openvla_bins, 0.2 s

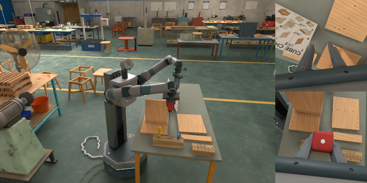R 275 113 1595, 10 56 82, 99 6 -16, 42. L 426 -53 2077, 1 90 44, 37 40 -84, 42. Base. Camera 1220, -1 -90 -44

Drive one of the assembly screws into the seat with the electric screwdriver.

128 127 129 128 128 128 63 128 128 129 128 128 128 83 130 121 133
